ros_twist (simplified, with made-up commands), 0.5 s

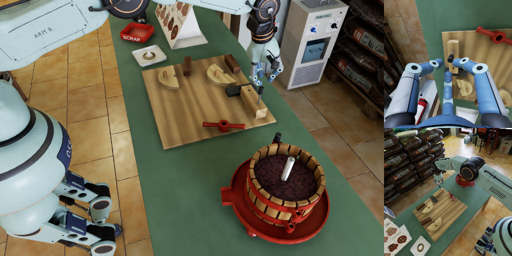R 726 18 926, 19 -1 -98, -81 56 -16, 23, tips 0 -20 146, 17 10 147, -17 10 147. Base. Camera 310 -616 1491, 17 65 -74, 96 -29 -3

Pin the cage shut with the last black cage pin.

twist: {linear: {x: 0.004, y: 0.010, z: -0.003}, angular: {x: -0.02, y: 0.00, z: 0.08}}
gripper: {position: 0.023}
thumb: {thumb_x: 0.000, thumb_y: 0.000, thumb_z: 0.000}
index: {index_x: 0.000, index_y: 0.000, index_z: 0.000}
middle: {middle_x: 0.000, middle_y: 0.000, middle_z: 0.000}
cmd_vel: {linear: {x: 0.000, y: 0.000}, angular: {z: 0.000}}
